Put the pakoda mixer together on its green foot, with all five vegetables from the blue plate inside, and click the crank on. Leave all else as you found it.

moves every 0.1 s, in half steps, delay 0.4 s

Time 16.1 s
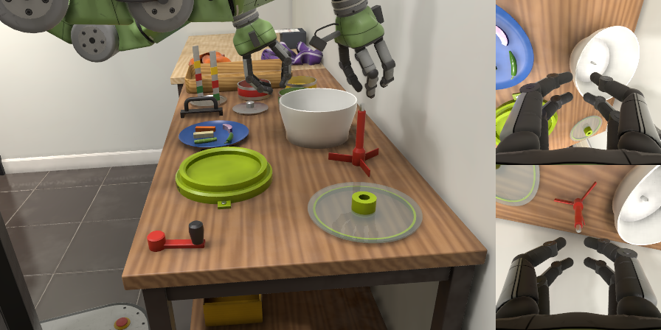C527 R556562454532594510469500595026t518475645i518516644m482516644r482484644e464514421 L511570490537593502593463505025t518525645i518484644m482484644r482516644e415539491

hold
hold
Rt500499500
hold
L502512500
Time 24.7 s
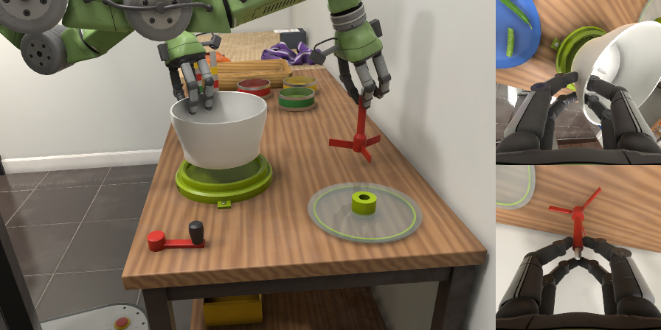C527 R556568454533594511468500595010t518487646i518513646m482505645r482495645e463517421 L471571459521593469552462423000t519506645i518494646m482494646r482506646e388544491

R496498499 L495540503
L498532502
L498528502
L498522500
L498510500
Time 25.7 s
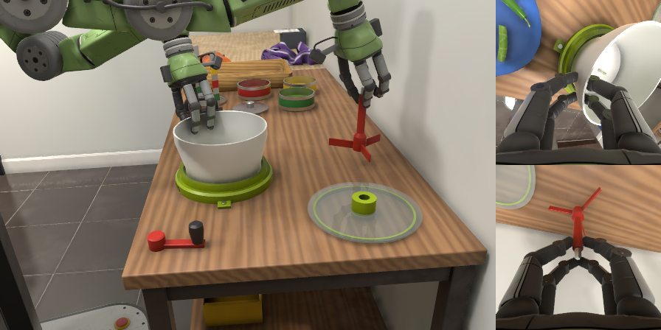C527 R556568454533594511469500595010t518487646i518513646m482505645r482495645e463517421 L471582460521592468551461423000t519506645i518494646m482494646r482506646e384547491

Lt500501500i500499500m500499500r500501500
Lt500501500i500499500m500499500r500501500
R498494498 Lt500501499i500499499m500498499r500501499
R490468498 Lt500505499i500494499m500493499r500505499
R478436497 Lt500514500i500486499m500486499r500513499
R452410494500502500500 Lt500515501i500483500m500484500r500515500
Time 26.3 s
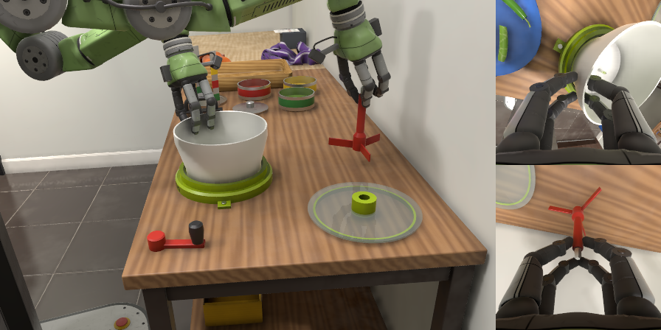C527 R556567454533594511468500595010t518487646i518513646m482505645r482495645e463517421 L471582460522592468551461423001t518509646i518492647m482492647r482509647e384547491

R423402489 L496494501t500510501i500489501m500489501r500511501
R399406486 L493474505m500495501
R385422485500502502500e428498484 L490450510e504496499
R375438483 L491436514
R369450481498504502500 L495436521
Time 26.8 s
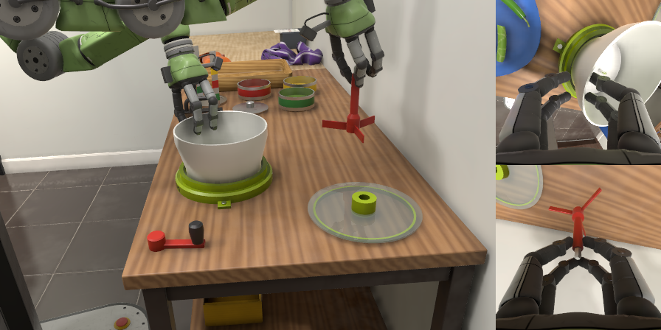C527 R552557453533594511469500595010t518487646i518513646m482505645r482495645e460516420 L471582460521592468551461423025t518521646i518480646m482480645r482519646e384548491

R367462481e449504489 L514454538502492502500e522476503
R365474481499502504500 L533480556502486502500
R363492482500502502500 L553506575502480500500
R367512481499504504500e395514456 L565520586500476500500
R395536485e412522460 L564524582500476500500e526504510
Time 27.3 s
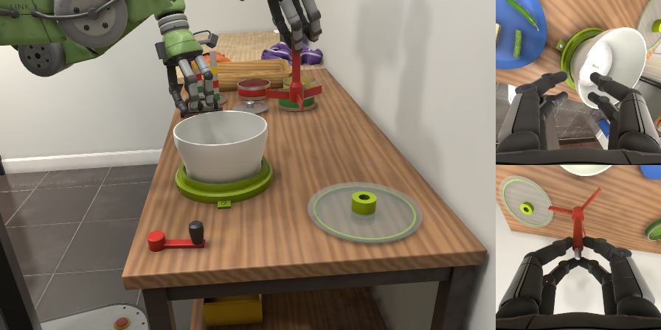C527 R519537448534593510472500596010t518487646i518513646m482505645r482495645e440518415 L469569464522592468552461424033t518525646i518475647m482475646r482524647e386545491

R429562488e458512478 L559526574500478498500e539500517
R462576494 L547522557502484498500
R486580497 L534516540500488498500
R496572499 L516506520
R496556499
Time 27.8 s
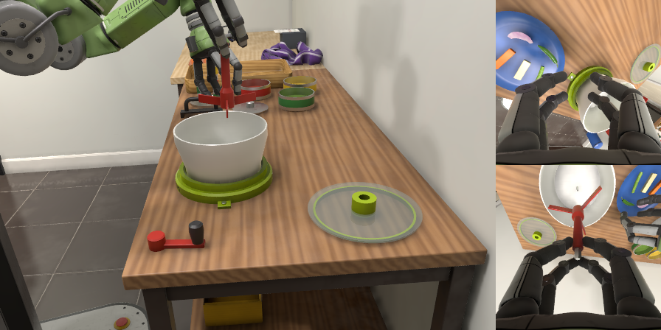C527 R491538444534594509474500596010t518487646i518513646m482505645r482495645e416525406 L483572481526592472564462434033t518525646i518475647m482475646r482524647e395543494

R494530499
hold
hold
hold
R500500500 L500500500
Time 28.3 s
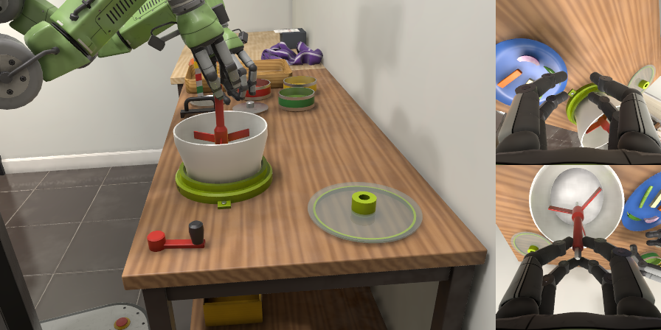C527 R486556443532594509474500596010t518487646i518513646m482505645r482495645e409535402 L490575491529592474569461439033t518525646i518475647m482475646r482524647e400543497

hold
hold
L498500498
hold
hold
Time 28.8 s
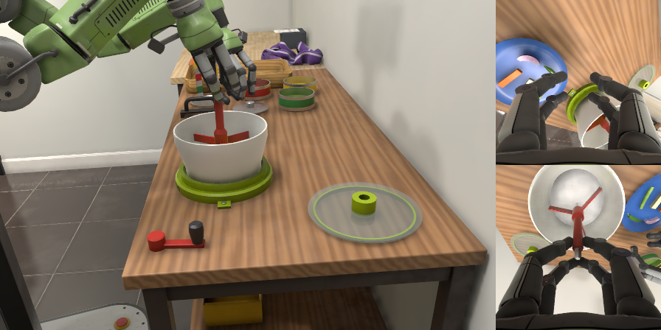C527 R486558443532594509474500596010t518487646i518513646m482505645r482495645e409536402 L490575490529592474569461439033t518525646i518475647m482475646r482524647e400543497

hold
R498518498
R498538498
R497544497
R497540497
R498534500
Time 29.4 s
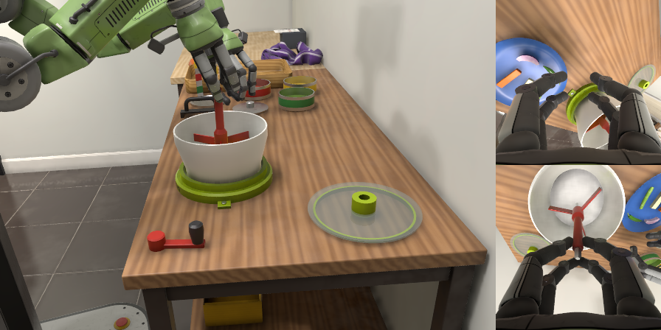C527 R486558443532594509474500596010t518487646i518513646m482505645r482495645e409536402 L490575490529592474569461439033t518525646i518475647m482475646r482524647e400543497

R498530500
R498518500
hold
hold
hold
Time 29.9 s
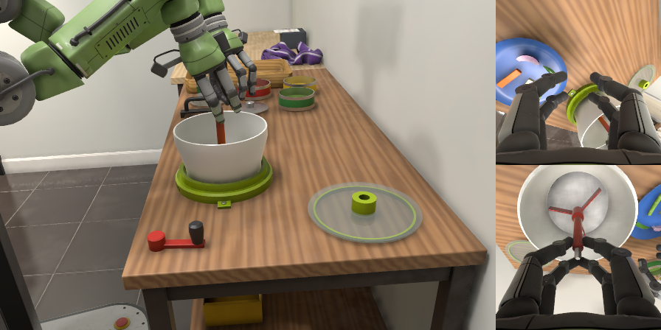C527 R486569443532594509474500596010t518487646i518513646m482505645r482495645e406541400 L490575490529592474569461439033t518525646i518475647m482475646r482524647e400543497

Lt500507503i500493502m500493502r500507502
Lt500523505i500477504m500477504r500523504
Lt500536503i500461502m500461502r500539502
Lt500540498i500459498m500459498r500541498
Li500471496m500471496r500529496
Rm500484491r500516491 Lt500514496
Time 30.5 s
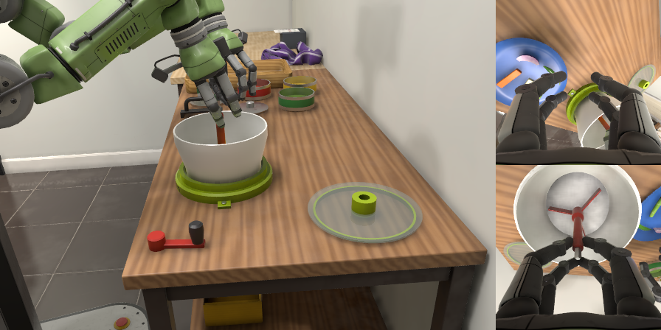C527 R486570443532594509474500596010t518487646i518513646m482505645r482495645e405541400 L490575490529592474569461439036t518526647i518474647m482474647r482526647e400543497

Rm500485491r500515491 Lr500505498
Li500499499
hold
Rt500509496i500486494m500490495r500510495 L498500502500494502500t500492500i500504500m500504500r500497500
R498502500t500502499i500497499m500498499r500502499 L496504507494478507500t500487500i500509500m500509500r500491500
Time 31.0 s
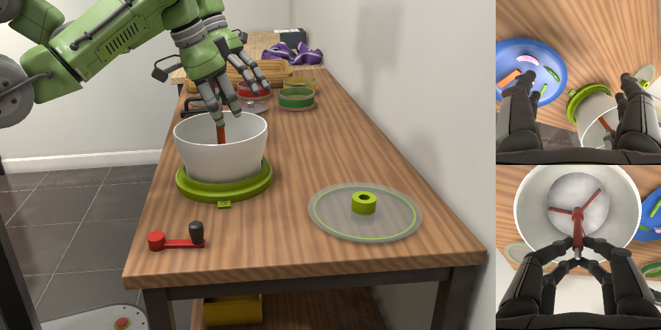C527 R486570443532594509474500596010t518487646i518513646m482505645r482495645e405541400 L490575490529592474569461439126t518573647i518427647m482427647r482573647e400543497

Rt500499500i500501500m500502500r500498500 L493508515489458514500t500488500i500512500m500511500r500488500
Rt500499500i500501500m500502500r500498500 L491514523484438519500t500492500i500511500m500511500r500489500
R500502500t500498500i500502500m500502500r500498500 L490516526479426520500t500494500i500511500m500511500r500489500
Rt500497500i500502500m500502500r500498500 L490518528479420522500i500511500m500511500r500489500
Rt500493500i500507500m500509501r500491501 L488520528478418524500t500496500i500511500m500510500r500489500
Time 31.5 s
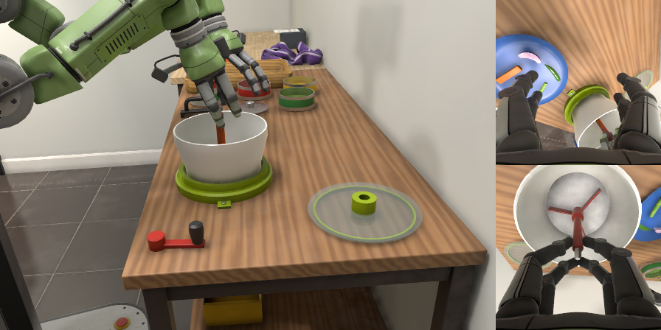C527 R486570443532594509474500596012t518486646i518513646m482506645r482494645e405541400 L490576491529592475576462448115t518564647i518433647m482433647r482567647e400543497

Rt500488500i500512500m500516501r500484501 L490520528479418522500t500495500i500511500m500510500r500489500
R496492499t500486500i500515500m500520501r500480501 L488522526479420520500t500493500i500511495m500511496r500489495
R498468500t500491500i500510500 L490522526481424520500t500492500i500511491m500511493r500489491
R500444498m500509500r500491500 L491526523484434517500t500491499i500512485m500512487r500488485
R505432497498498500500i500502500m500504500r500496500 L493532515489456512500t500491495i500511488m500511487r500489488
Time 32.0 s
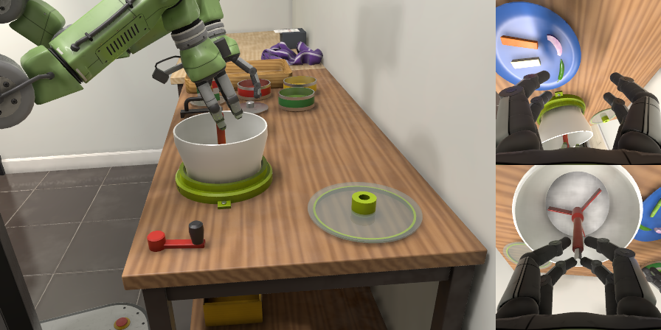C527 R486571443532594509474500596023t518480646i518519646m482512646r482488646e405542400 L488581498527593476596476515089t518555647i518450647m482449647r482550647e399545498

R517436489495492503500 L494534507494476507500t500491492i500510493m500510491r500489493
R547456471492482508500 L498520502t500491489i500510498m500510496r500490498
R577478456487470513500 L498506500500498500500t500489488i500506499m500509498r500494499
R596498443484462517500 Lt500490491i500506499m500506499r500494499
R605508439484456517500 Lt500492496i500505500m500505500r500495500
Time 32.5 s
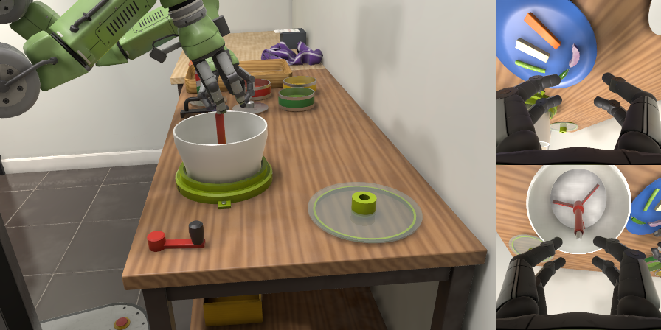C527 R487561443532594509473500596046t518469647i518530647m482530646r482470646e408538401 L486587504526594478576494564059t518543645i518468633m482467635r482532633e397548499

R608516438486456517500 Lt500494499i500504500m500504500r500496500
R604518439488456518500 Lt500495500
R597520441490458516500 Lt500493500
R585520449493464515500 L498498500t500495498i500506497m500505497r500494497
R563516463494472511500 Lt501500500i500501500m500501500r500499500
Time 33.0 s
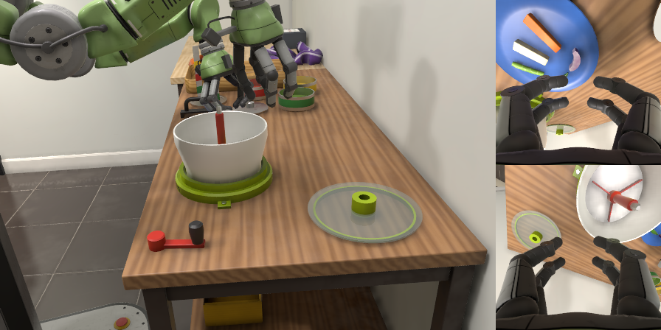C527 R506557431518598505448505585046t518469647i518531647m482530646r482469646e427527407 L486590504526594478574495567033t518528631i518478631m482478630r482522631e397548499

R540510476497482505500 Lt500499499i500503499m500503499r500497499
R517504489 Lt500499501i500498501m500498501r500502501
R503500497 Li500498501m500498501r500502501
R498498500498500498500
hold
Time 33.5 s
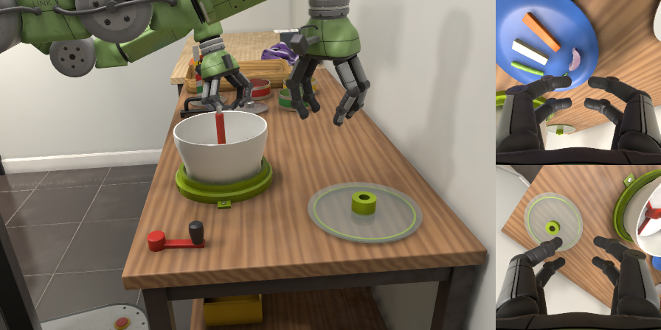C527 R530562417500600501421500561046t518469647i518531647m482530646r482469646e453515406 L486590504526594478574495567022t519521630i518483630m482483629r482517630e396548499

L498504500500498500500
L498520502498490498500
L496536501498484498500
L496544501500486498500
L496542501500492498500
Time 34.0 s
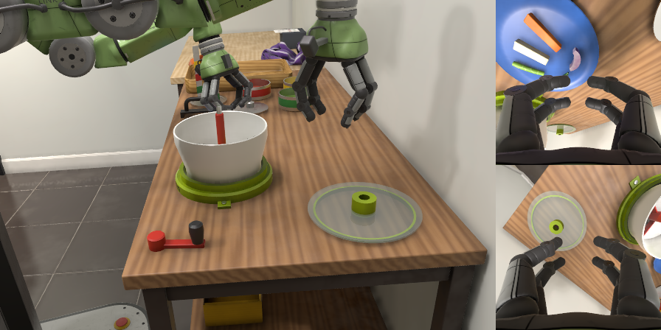C527 R531562416501600500420500559046t518469647i518531647m482531646r482469646e456514406 L486590504526594478574495567022t518519630i518481631m482481630r482519631e396548499

L496536501
L498526500
hold
L498502500
hold
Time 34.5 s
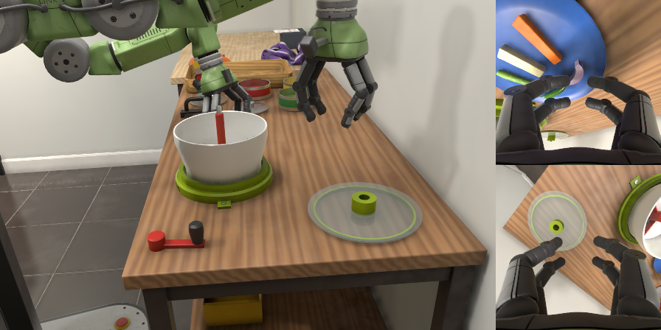C527 R532562416501600500420501559046t518469647i518531647m482531646r482469646e456514406 L485599504529594480567495574022t518519630i518481631m482481630r482519631e393551498

Lt500501501
Lt500496501i500504500m500504500r500496500
L498504502t500495500i500505500m500505500r500495500
Lt500495500i500505500m500505500r500495500
L496506499500500502500t500499500i500505500m500505500r500495500
Lt500502500i500500499m500505500r500495500
Lm500505500r500495500
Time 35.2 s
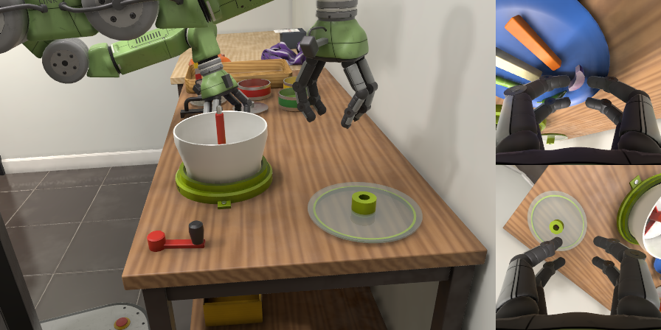C527 R532563416501600500420500559046t518469647i518531647m482531646r482469646e456514406 L485602504530594481567494574021t518518631i518482631m482481631r482518631e392551498

Lm500505500r500495500
Lm500505500r500495500
Lm500505500r500495500
Lt500498500i500502499m500502498r500498498
Lt500495500i500506498m500504497r500495497
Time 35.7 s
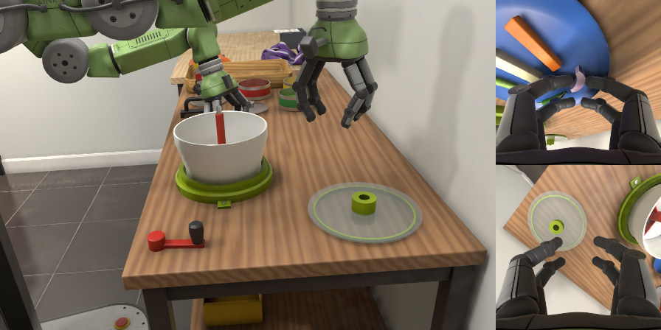C527 R532563416501600500420500559046t518469647i518531647m482531646r482469646e456514406 L485602504529594481567494574015t518516630i518485631m482489631r482511631e392551498

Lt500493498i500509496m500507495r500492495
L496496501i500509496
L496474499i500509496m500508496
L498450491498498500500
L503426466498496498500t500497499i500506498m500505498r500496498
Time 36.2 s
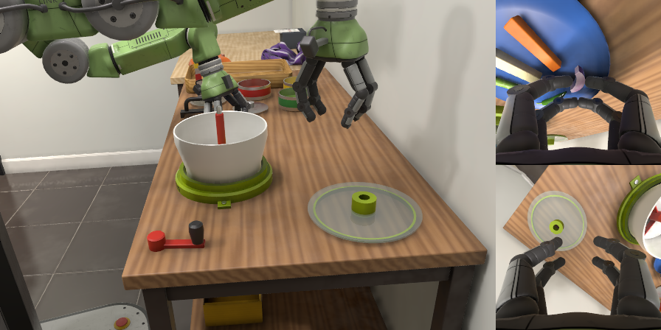C527 R532563416501600500420500559046t518469647i518531647m482530646r482469646e456514406 L485602504529594481567494574014t518515630i518485630m482493630r482506630e392551498

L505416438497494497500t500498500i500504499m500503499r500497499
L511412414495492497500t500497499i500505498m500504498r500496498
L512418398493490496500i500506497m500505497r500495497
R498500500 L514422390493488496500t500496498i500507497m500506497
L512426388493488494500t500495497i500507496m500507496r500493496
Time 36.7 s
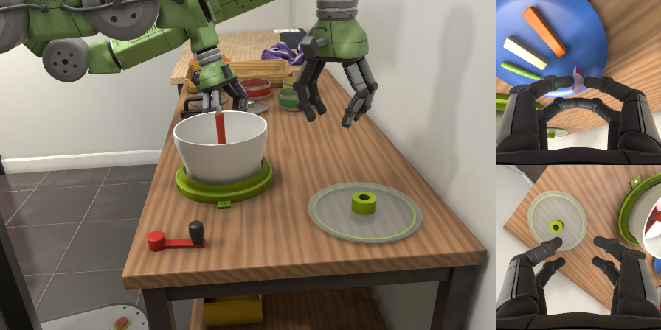C527 R532563416501600500420500559046t518469647i518531647m482531646r482469646e456514406 L486593502530593481566495575011t518513630i518486630m482494630r482506630e393550497

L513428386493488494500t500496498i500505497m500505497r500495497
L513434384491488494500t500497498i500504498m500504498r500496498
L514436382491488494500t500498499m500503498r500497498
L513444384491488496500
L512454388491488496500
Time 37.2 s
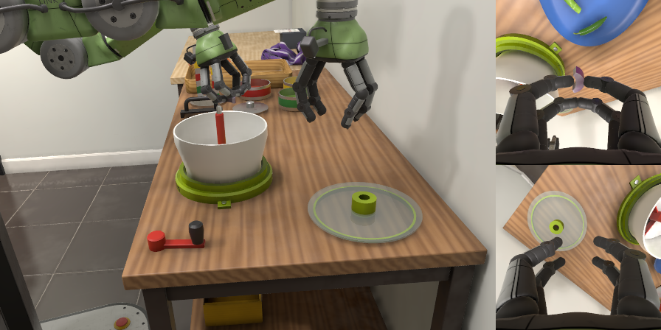C527 R532563416501600500420500559046t518469647i518531647m482530646r482469646e456514406 L489572476535591480558496581011t518513630i518486630m482494630r482506630e397547492

L509474402493490496500
L506508434495494495500t500497498m500504498r500496498
L502536464495496497500t500496498i500506497m500505497r500495497
L498558489m500506497r500494497
L498566500
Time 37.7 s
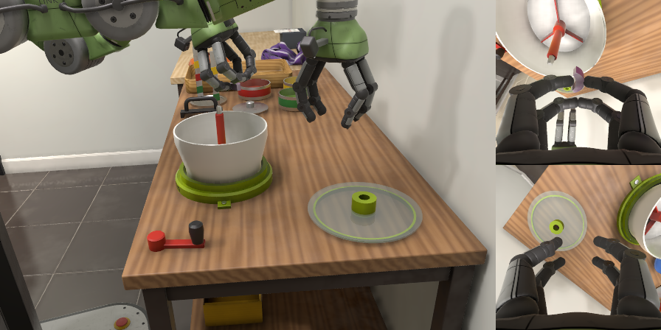C527 R532563416501600500420500559046t518469647i518531647m482531646r482469646e456514406 L493557446542588478548499588012t518514630i518486630m482494630r482506630e405542481

L497570503i500505498m500505498r500495498
L498568502t500498499i500504499m500503499r500497499
L496560501
L496548501i500504498
Lr500496498
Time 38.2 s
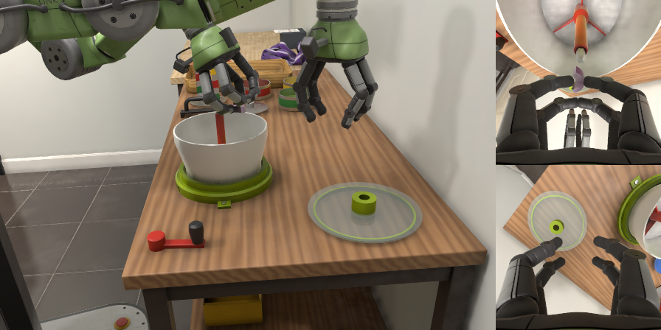C527 R532563416501600500420500559046t518469647i518531647m482531646r482469646e456514406 L495565436544587477545501589011t518513630i518486630m482494630r482506630e404545479

L498506502
hold
hold
L498498502
hold
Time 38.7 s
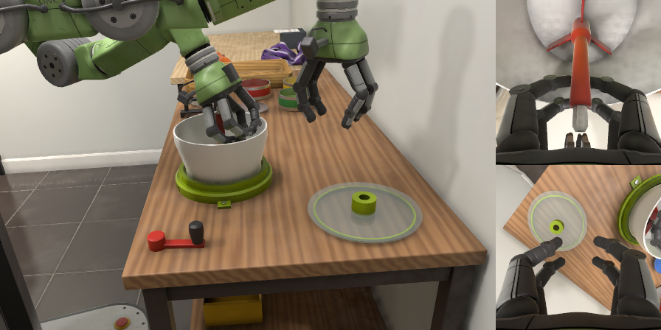C527 R532563416501600500420500559046t518469647i518531647m482531646r482469646e456514406 L495580436544587477545501589012t518514630i518486631m482494630r482506631e400549481

L497496503
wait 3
L498500502t500498499i500503499m500502499r500498499
Lt500499500i500501500m500501500r500499500
Lt500501500i500499500m500499500r500501500
L498496502t500502500i500499500m500499500r500502500
L498472502t500502499i500498499m500498499r500502499
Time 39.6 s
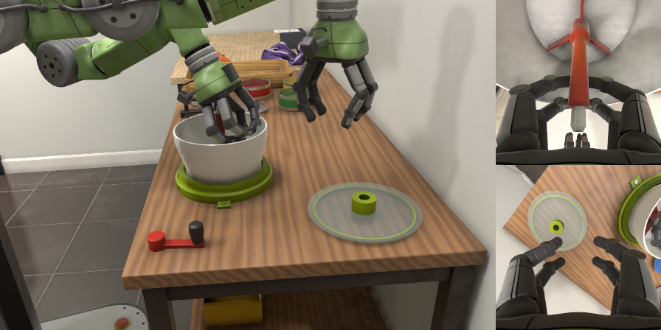C527 R532563416501600500420500559046t518469647i518531647m482531646r482469646e456514406 L495580436544587477545501589012t518514630i518486631m482494630r482506631e400549481

L498444502t500503500i500497500m500497500r500503500
L498424500t500506500i500493500m500490500r500509500
L496418501t500504500i500495500m500489500r500511500
L494422509t500501500i500498500
L491436525502500502500i500501500
L479464557501498504500i500502500
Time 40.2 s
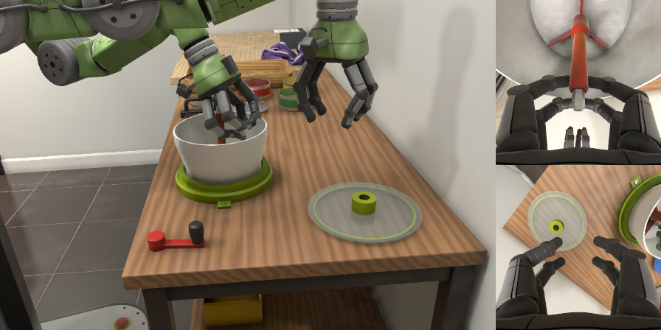C527 R532563416501600500420500559046t518469647i518531647m482531646r482469646e456514406 L495575436544587477545501589017t518516630i518483631m482491630r482509631e401548480

L468490589501496506500
L459514610502496509500
L456526617502496509500
L455536619502494509500
L456542617502494509500
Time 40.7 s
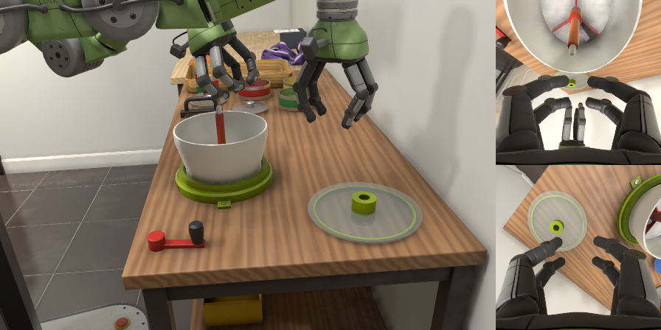C527 R532563416501600500420500559046t518469647i518531647m482531646r482469646e456514406 L493559439544587477545501589024t518519630i518480631m482481630r482519631e404544480

L458544616504496509500
L458548616504496509500
L459554614502494509500
L459560610502494509500
L462566600502496509500
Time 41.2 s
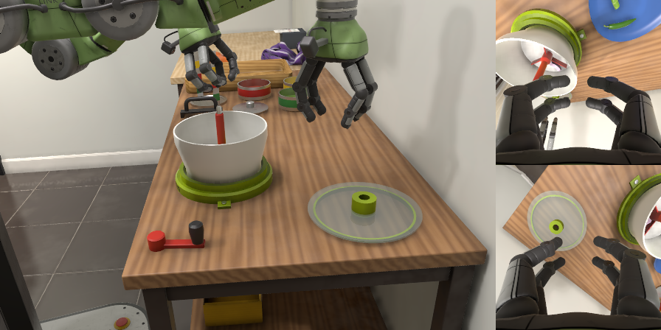C527 R532563416501600500420500559046t518469647i518531647m482531646r482469646e456514406 L483564468539590479541503591022t518519630i518481631m482481630r482520631e392547491

L467568583503496507500
L479562551
L491550521
L497528505
hold
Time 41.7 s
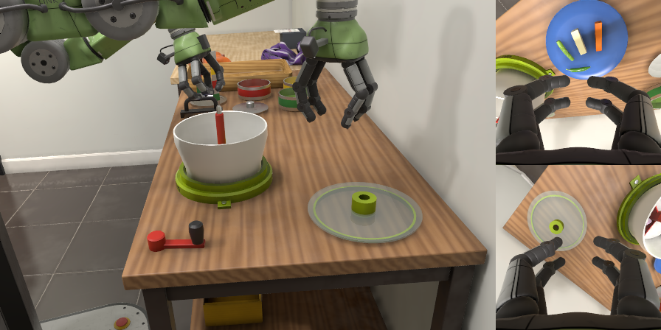C527 R532563416501600500420500559046t518469647i518531647m482531646r482469646e456514406 L473577496533593482537505593022t518519630i518481631m482481630r482520631e382550495

L498498500502500500500
hold
hold
L494516501504502499500
L491534502507502495500
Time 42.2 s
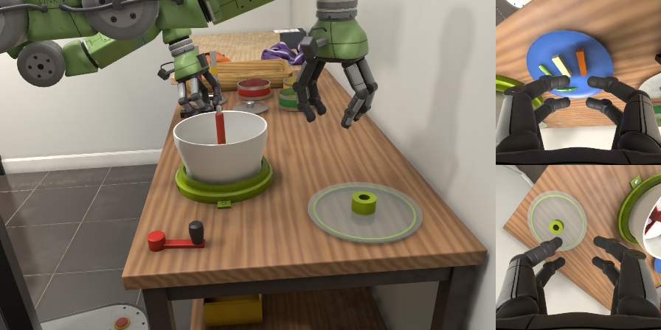C527 R532563416501600500420500559046t518469647i518531647m482531646r482469646e456514406 L469590506531594483536505593022t518519630i518481631m482481630r482520631e379552495

L491544502507502497500
L494544501
L496538501502500498500
L498530502
L498516500
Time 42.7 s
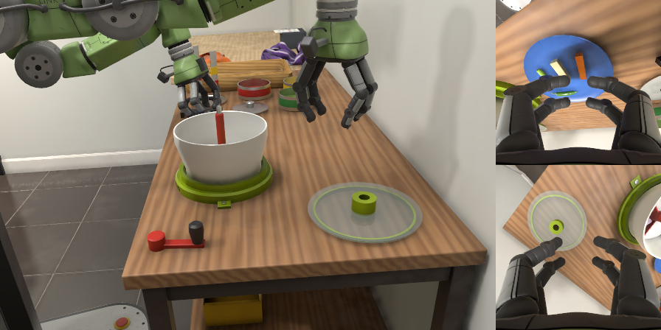C527 R532563416501600500420500559046t518469647i518531647m482531646r482469646e456514406 L469593506531594486537502593022t518519630i518481631m482481630r482520631e377553494

hold
hold
hold
hold
L498502502t500497500i500503500m500503500r500497500
